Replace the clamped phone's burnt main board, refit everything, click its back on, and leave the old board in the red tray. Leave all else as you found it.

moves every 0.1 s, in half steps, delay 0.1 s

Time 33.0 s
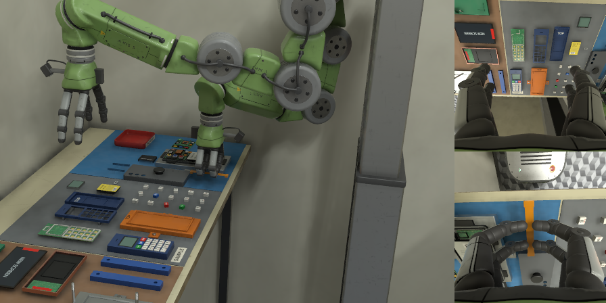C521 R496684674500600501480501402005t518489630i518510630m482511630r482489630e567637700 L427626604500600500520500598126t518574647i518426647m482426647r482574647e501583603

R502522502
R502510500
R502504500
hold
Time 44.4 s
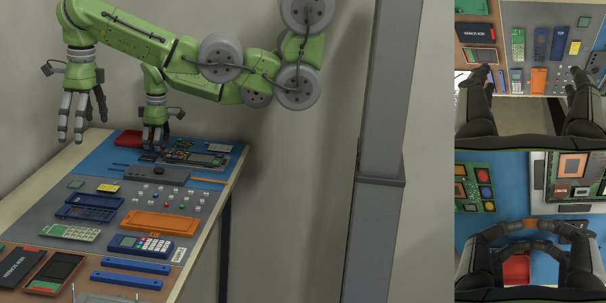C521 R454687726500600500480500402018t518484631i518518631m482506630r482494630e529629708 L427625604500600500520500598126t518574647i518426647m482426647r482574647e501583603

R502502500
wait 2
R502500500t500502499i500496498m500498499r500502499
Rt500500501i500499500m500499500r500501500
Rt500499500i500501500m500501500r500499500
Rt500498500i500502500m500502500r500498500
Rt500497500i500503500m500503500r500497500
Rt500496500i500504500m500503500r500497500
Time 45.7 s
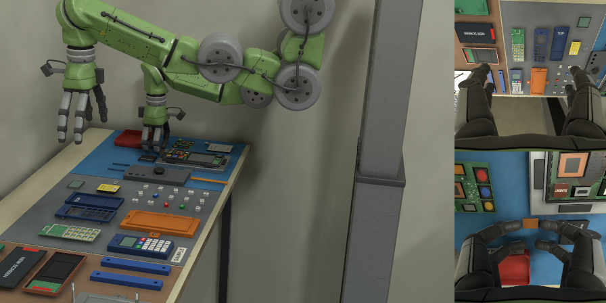C521 R454686726500600500480500402023t518482631i518521631m482515630r482485630e529630708 L427625604500600500520500598126t518574647i518426647m482426647r482574647e501583603

R524438472
R540444448i500497500
R555468424
R563492415
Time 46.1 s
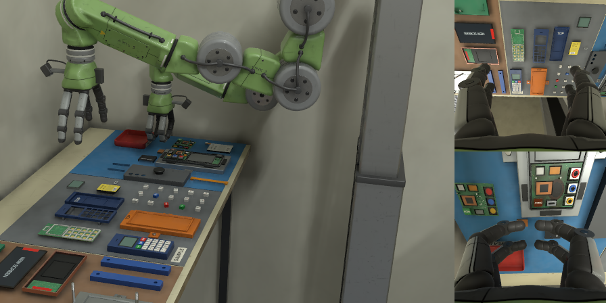C521 R459675719499600500480500402013t518486630i518514630m482514630r482486630e533630706 L426625604500600500520500598126t518574647i518426647m482426647r482574647e501583603

R559504419
R545514438
R532526458
R520532476
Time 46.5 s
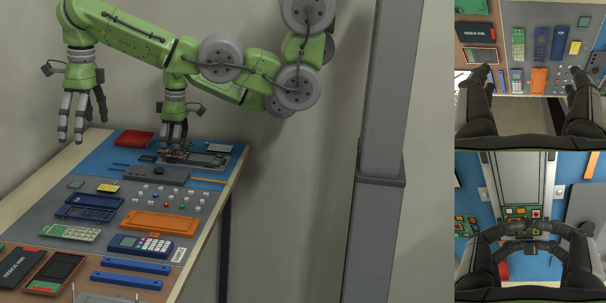C521 R470677704499600501480500402012t518486630i518514630m482514630r482486630e544633700 L427625604500600500520500598126t518574647i518426647m482426647r482574647e501583603

R508528490
R504518498
R502508500
hold
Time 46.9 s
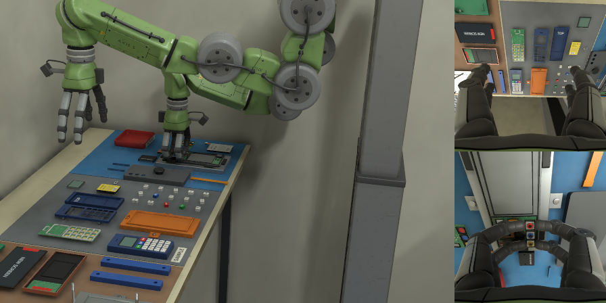C521 R472682702500600500480500402012t518486630i518514630m482514630r482486630e547635700 L426626604500600500520500598126t518574647i518426647m482426647r482574647e501583603

hold
hold
Rt500504500i500495500m500495500r500505500
hold
Rt500504500
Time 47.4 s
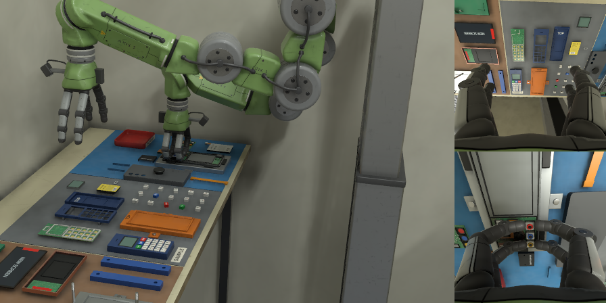C521 R472682702500600500480500402009t518488630i518512630m482512630r482488630e548635700 L427625604500600500520500598126t518574647i518426647m482426647r482574647e501583603

Rt500499500i500499500m500499500r500501500
Rt500501498i500496497m500496497r500504497
Rt500502497i500494496m500494496r500506496
R502492502t500503498i500495497
R504480502m500495497r500505497
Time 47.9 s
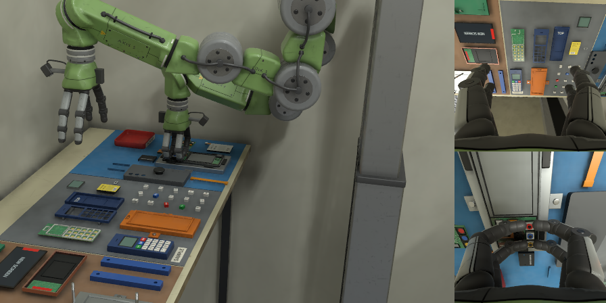C521 R472682702500600500480500402008t518487630i518511630m482512631r482488631e548635700 L427626604500600500520500598126t518574647i518426647m482426647r482574647e501583603

R520474500
R550478498
R572488495
R580496495
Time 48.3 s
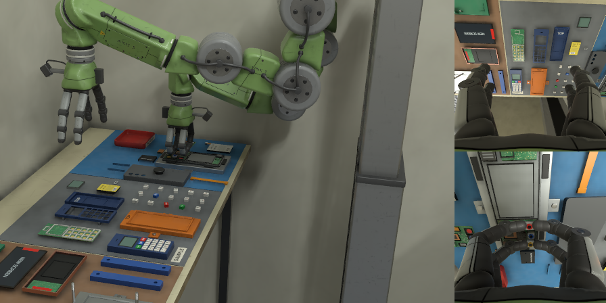C521 R476678702500600500480500402007t518488630i518511630m482512631r482488631e551635700 L426626604500600500520500598126t518574647i518426647m482426647r482574647e501583603

R570506497
R550518498
R530526500
R512526500
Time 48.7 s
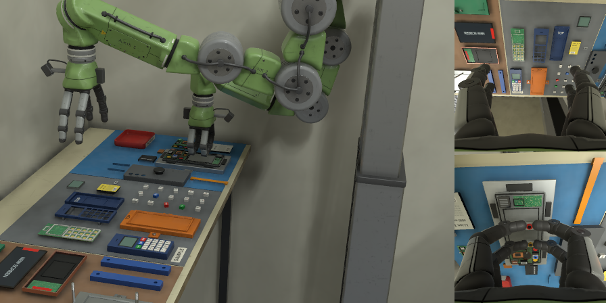C521 R490679701499600500480500402007t518488630i518511630m482512631r482488631e565636699 L427625604500600500520500598126t518574647i518426647m482426647r482574647e501583603

R504518500
hold
hold
Rt500502499i500497499m500496498r500504498
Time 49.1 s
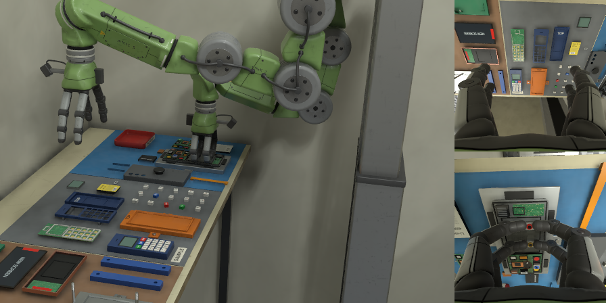C521 R491683701500600500480500402007t518488630i518511630m482512630r482488630e567636699 L426626604500600500520500598126t518574647i518426647m482426647r482574647e501583603

R502498500t500501499i500499499m500499499r500502499
Rt500499500i500501500m500501500r500499500
Rt500498500r500498500
Ri500502500m500501500
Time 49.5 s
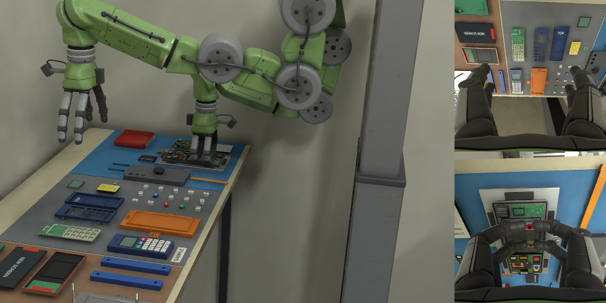C521 R491683701500600500480500402008t518487630i518511630m482512630r482488630e567636699 L427625604500600500520500598126t518574647i518426647m482426647r482574647e501583603

Rt500499500i500502500m500502500
R500496500
R498482500m500501500
R488470502
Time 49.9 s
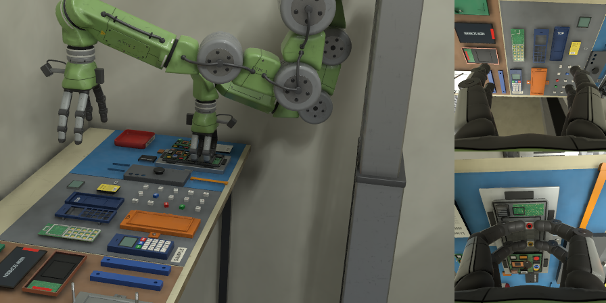C521 R491682701500600500480500402011t518486630i518513630m482514630r482486631e567636699 L427625604500600500520500598126t518574647i518426647m482426647r482574647e501583603

R454472504
R420480507
R408490509
R414498509
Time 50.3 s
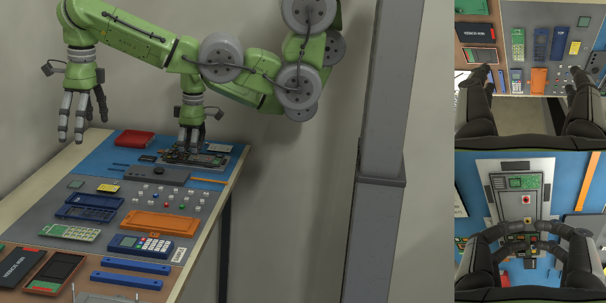C521 R480677702500600500480500402012t518486630i518513630m482514630r482486631e557635699 L427625604500600500520500598126t518574647i518426647m482426647r482574647e501583603

R434508505
R454514502
R480520502
R496520500
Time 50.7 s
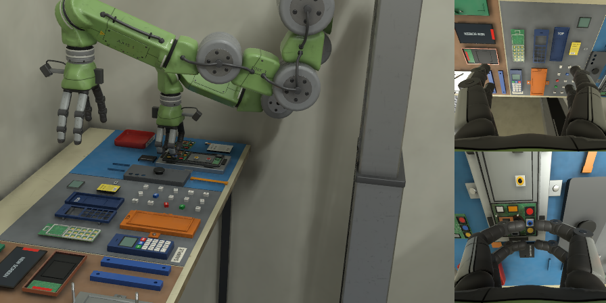C521 R466679703500600500480500402012t518486630i518513630m482514630r482486631e542633700 L426626604500600500520500598126t518574647i518426647m482426647r482574647e501583603

R502512500
hold
hold
Rt500503500i500498500m500497500r500503500
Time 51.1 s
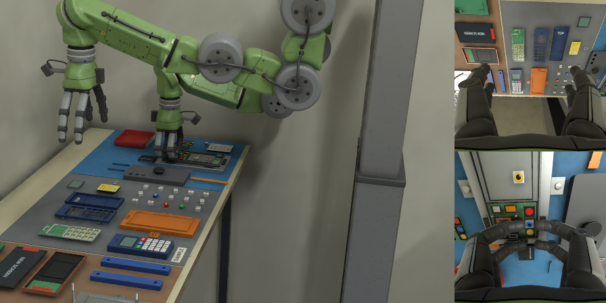C521 R466682703500600500480500402012t518486630i518513630m482514630r482486631e542634700 L427625604500600500520500598126t518574647i518426647m482426647r482574647e501583603

Rt500505500i500495500m500495500r500505500
hold
Rt500501500i500498500m500495500r500505500
Rt500499500i500500499m500495500r500505500
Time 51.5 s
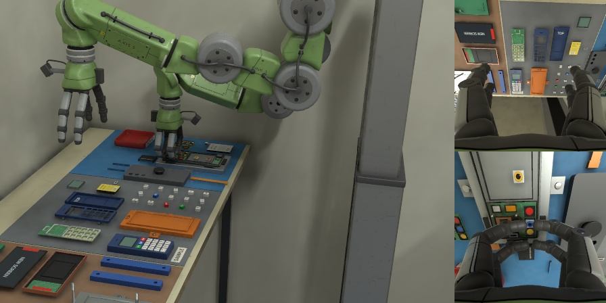C521 R466682703500600500480500402007t518488631i518512631m482510630r482490631e542634700 L427626604500600500520500598126t518574647i518426647m482426647r482574647e501583603

Ri500500499m500495500r500505500
Rt500502499i500497499m500499499r500501499
Rt500503499i500496499m500499498r500502498
R502496500m500498498
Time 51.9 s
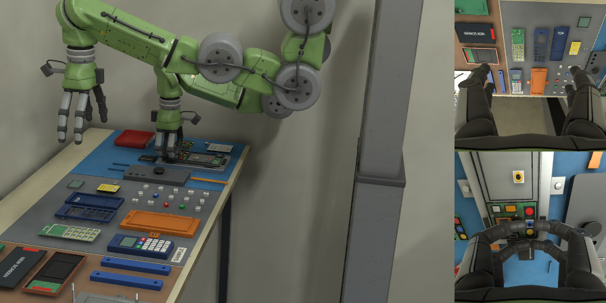C521 R466682703500600500480500402007t518488631i518511631m482507631r482493631e542634700 L427626604500600500520500598126t518574647i518426647m482426647r482574647e501583603

R504486500m500498499
R510476500i500495498
R536476500500498500500
R562484497
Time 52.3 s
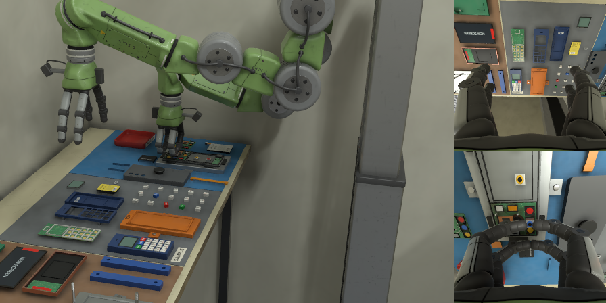C521 R467679703499600500480500402007t518488631i518511631m482507630r482493630e543634700 L426626604500600500520500598126t518574647i518426647m482426647r482574647e501583603

R578494497
R576500497500498498500
R562512497
R542522500500498500500
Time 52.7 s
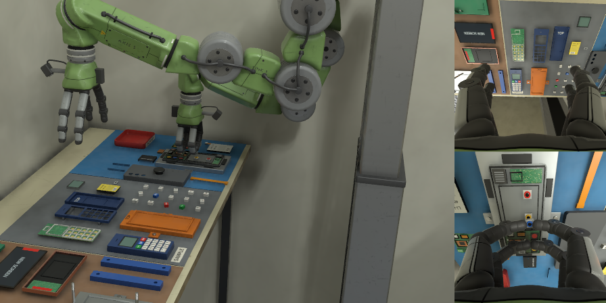C521 R482678702500600500482500402007t518488631i518511631m482507630r482493630e555635700 L427625604500600500520500598126t518574647i518426647m482426647r482574647e501583603

R522526500
R508520500
R502512500
hold
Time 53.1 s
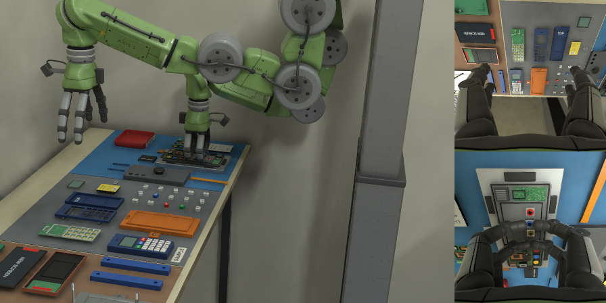C521 R486682702500600500482500402007t518488631i518511631m482507630r482493630e562636699 L426626604500600500520500598126t518574647i518426647m482426647r482574647e501583603

hold
Rt500502499i500496498m500499499r500501499
R502498500t500501500i500499500m500499500r500501500
Rt500499500i500501500m500501500r500499500
Rt500498500i500502500m500502500
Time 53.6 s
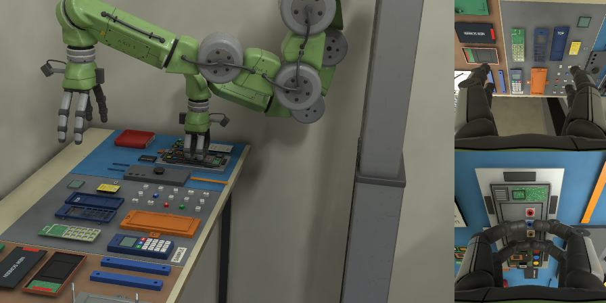C521 R486682702500600500482500402007t518488631i518511632m482507630r482493630e562636699 L427625604500600500520500598126t518574647i518426647m482426647r482574647e501583603

Rt500497500i500503500m500502500r500498500
Rm500506500r500494500
Ri500502499r500494500
R502492500500502500500t500500499
R502480500500504500500i500500499
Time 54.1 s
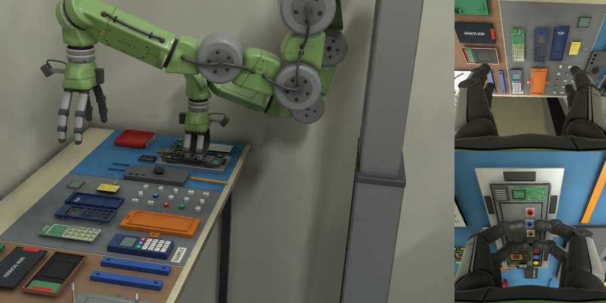C521 R486682702500600500482500402013t518485631i518514631m482512630r482489630e562636699 L427625604500600500520500598126t518574647i518426647m482426647r482574647e501583603

R494474506500516500500
R486478512500534500500
R478486516500550500500
R474492518500562500500
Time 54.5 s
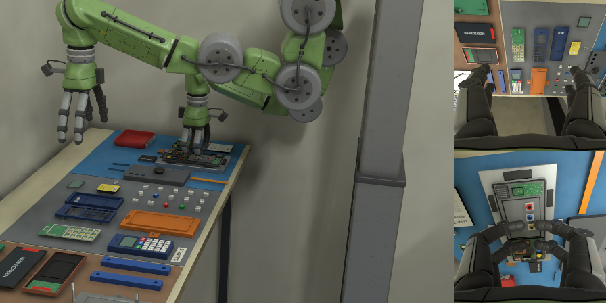C521 R485678703500600500470500405013t518486630i518514631m482514630r482487630e559636699 L427625604500600500520500598126t518574647i518426647m482426647r482574647e501583603

R474494520500570500500
R476496520500574500500
R476498520500578500500
R474498520500580500500
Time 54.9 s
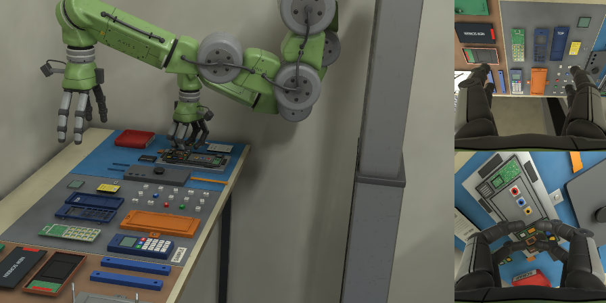C521 R479677707500600500429500429013t518486630i518514631m482514630r482486630e553636700 L426626604500600500520500598126t518574647i518426647m482426647r482574647e501583603

R474498518500578500500
R474500518500576500500
R474502520500570500500
R474502520500564502500
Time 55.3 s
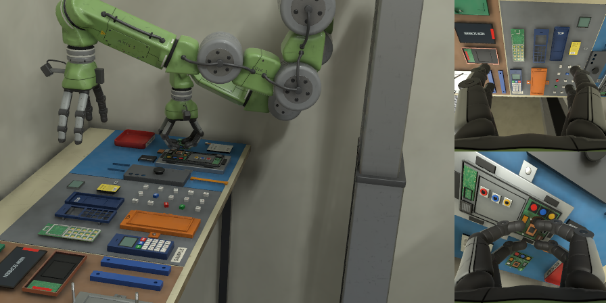C521 R473677711501600500402501479013t518486630i518514631m482514630r482486630e547635701 L427625604500600500520500598126t518574647i518426647m482426647r482574647e501583603

R480508516500550502500
R484514512500536502500
R492518506500522500500
R498520502
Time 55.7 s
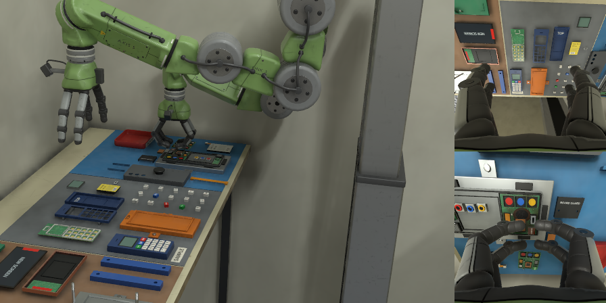C521 R468679715500600500401500516013t518486630i518514631m482514630r482486630e543635703 L427626604500600500520500598126t518574647i518426647m482426647r482574647e501583603

R500512500
R502506500
hold
hold
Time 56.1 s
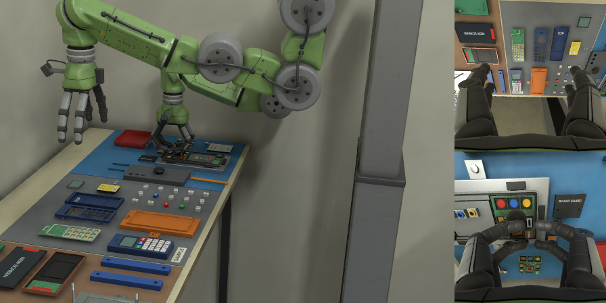C521 R468682715500600500402500520013t518486630i518514631m482514630r482486630e542635703 L427626604500600500520500598126t518574647i518426647m482426647r482574647e501583603

Rt500501500
Rt500505500i500495500m500495500r500505500
hold
Rt500505500i500495500
Rt500504500i500495500m500495500r500505500
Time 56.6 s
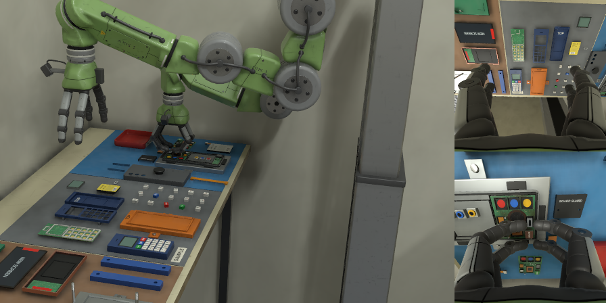C521 R468682715500600500402500520006t518489630i518511631m482511630r482489630e542635703 L427625604500600500520500598126t518574647i518426647m482426647r482574647e501583603

Rt500499500i500498500m500495500r500505500
Rt500499500i500499500m500498500r500502500
Rt500501498i500496497m500498498r500502498
Rt500502498i500496497m500498497r500502497
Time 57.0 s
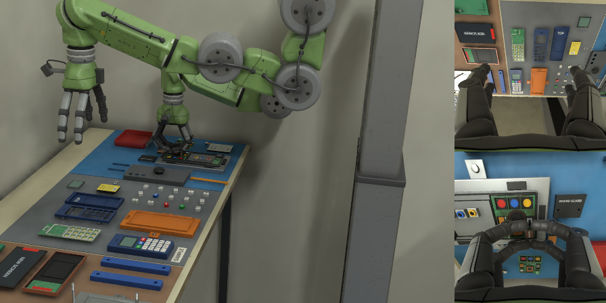C521 R468682715500600500402500520003t518490630i518509631m482507631r482493631e542635703 L427625604500600500520500598126t518574647i518426647m482426647r482574647e501583603

R502492500t500503499i500495498m500497498r500503498
R502482500
R518476500
R540476498
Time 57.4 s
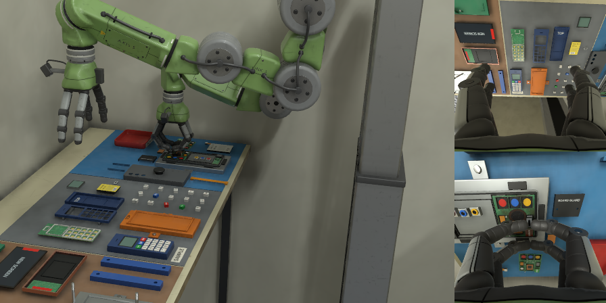C521 R468680715500600500402500520002t518490631i518509631m482507630r482494630e542635703 L426626604500600500520500598126t518574647i518426647m482426647r482574647e501583603

R562482497
R578490497
R580500495
R570504497
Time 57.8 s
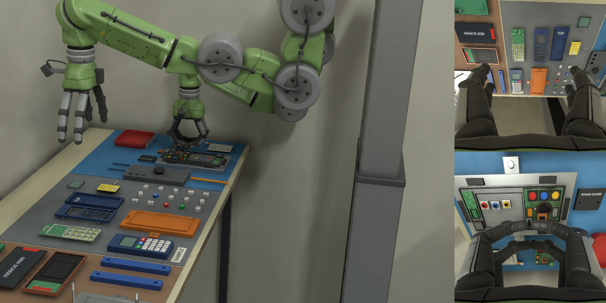C521 R481677714500600500402500520002t518490631i518509631m482507630r482494630e552636701 L427625604500600500520500598126t518574647i518426647m482426647r482574647e501583603

R554514498
R536522498
R518526500
R508522500
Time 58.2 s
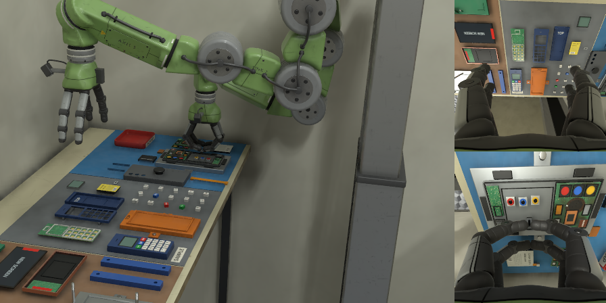C521 R491680714500600500402500520002t518490631i518509631m482507630r482494630e564637699 L427625604500600500520500598126t518574647i518426647m482426647r482574647e501583603

R502514500
hold
hold
hold
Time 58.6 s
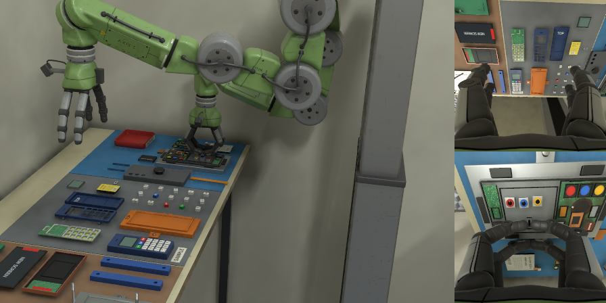C521 R491683714500600500402500520002t518490631i518509631m482507630r482494630e565637699 L427625604500600500520500598126t518574647i518426647m482426647r482574647e501583603

hold
R502500500t500502499i500498499m500499499r500501499
Rt500499500i500500501m500501500r500499500
R504498500i500501500
Rt500498500i500502500m500502500r500498500
Rt500497500i500503500m500502500r500498500
Rt500496500i500505500m500506500r500494500
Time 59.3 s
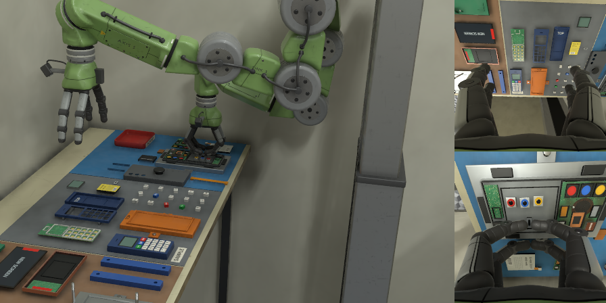C521 R491683714500600500402500520004t518489631i518509631m482508630r482492630e565637699 L427626604500600500520500598126t518574647i518426647m482426647r482574647e501583603

Rt500498500
R500496500i500502500
R496484500i500502500r500497501
R488470498t500499500
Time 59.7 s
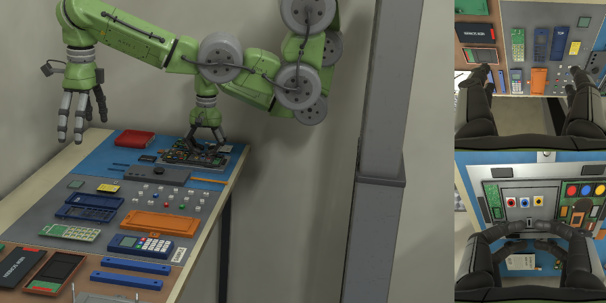C521 R491682714500600500402500520011t518486631i518514631m482513630r482487630e565637699 L427625604500600500520500598126t518574647i518426647m482426647r482574647e501583603

R458470494
R426480491i500500499
R410490491
R416498491
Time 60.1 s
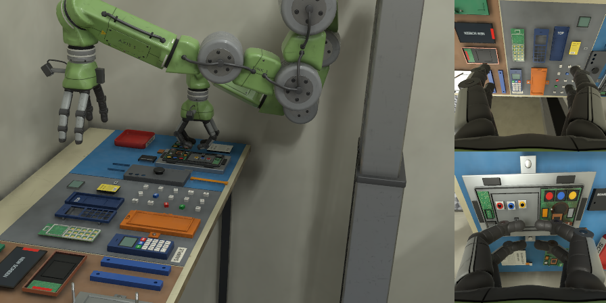C521 R483677713500600500402500520013t518485631i518515631m482514630r482486631e556637701 L427625604500600500520500598126t518574647i518426647m482426647r482574647e501583603

R436508493
R458516492
R480522496
R496520500
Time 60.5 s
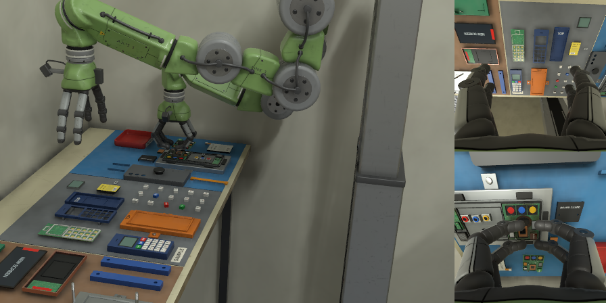C521 R468679711501600500402501520013t518485631i518514630m482514630r482486631e542635702 L426626604500600500520500598126t518574647i518426647m482426647r482574647e501583603

R502512500
hold
hold
hold
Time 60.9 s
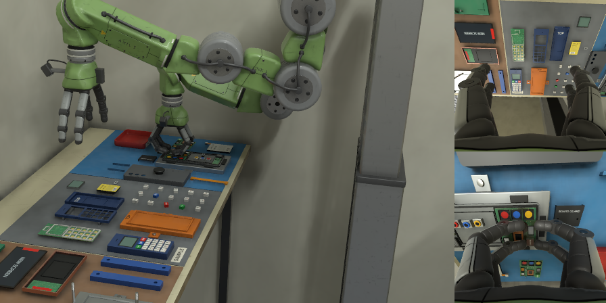C521 R467682711500600500402500520013t518485631i518514630m482514630r482486631e542635702 L427625604500600500520500598126t518574647i518426647m482426647r482574647e501583603

Rt500505500i500495501m500496501r500505500
hold
Rt500505500i500495500m500495500r500505500
Rt500504500i500494500m500499500r500501500
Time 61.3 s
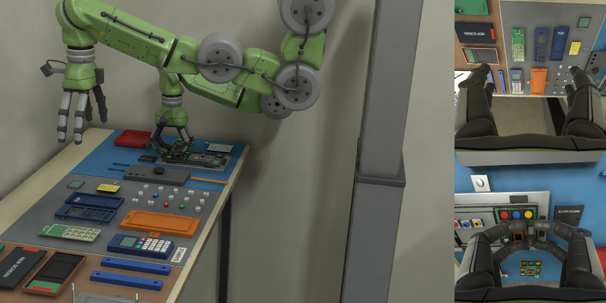C521 R467682711500600500402500520007t518489631i518511631m482512631r482488631e542635702 L427626604500600500520500598126t518574647i518426647m482426647r482574647e501583603

Rt500504500i500494499r500500499
Rt500504500
Rt500502500i500499499m500498499r500502499
Rt500500499i500497498m500496498r500505498
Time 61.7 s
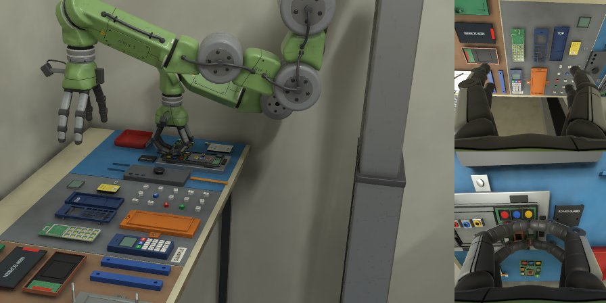C521 R467682711500600500402500520000t518493631i518506631m482512631r482488631e542635702 L427626604500600500520500598126t518574647i518426647m482426647r482574647e501583603

R502492500t500500498
R502482500
R496470508500494502500
R486462518500482500500
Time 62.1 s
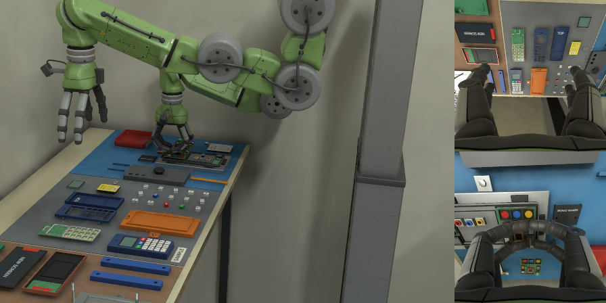C521 R467680711500600500402500519000t518492630i518505630m482512631r482488631e542635702 L427625604500600500520500598126t518574647i518426647m482426647r482574647e501583603

R470466532500468500500
R454478548500452500500
R444490558500440500500
R443496562500432500500
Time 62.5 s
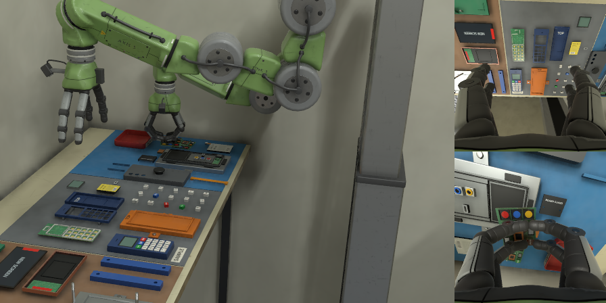C521 R460674719500600500400500492000t518492630i518505630m482512631r482488631e535632704 L427625604500600500520500598126t518574647i518426647m482426647r482574647e501583603

R445498560500428502500
R445498560502424502500
R445498560502422502500
R445498560500422502500
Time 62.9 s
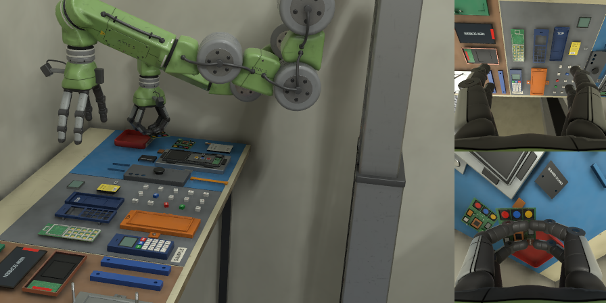C521 R447675732501600500418500443000t518492630i518505630m482512631r482488631e522626711 L426625604500600500520500598126t518574647i518426647m482426647r482574647e501583603

R446502556500426502500
R452510550502432502500
R466518536502440502500
R482522520500450502500
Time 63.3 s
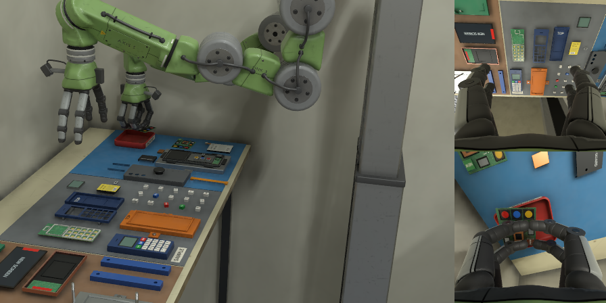C521 R437676743501600500456500410000t518492630i518505630m482512631r482488631e511616717 L426626604500600500520500598126t518574647i518426647m482426647r482574647e501583603

R494518506500466502500
R500506500502484502500
hold
R504498500
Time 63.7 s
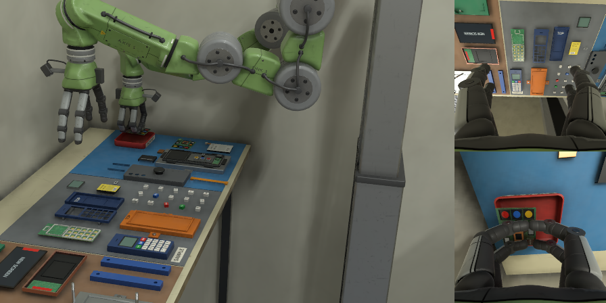C521 R435679745500600500476500403000t518492630i518505630m482512631r482488631e508614719 L427625604500600500520500598126t518574647i518426647m482426647r482574647e501583603

hold
hold
R508510496500496500500
R512522494500494500500
R510528494
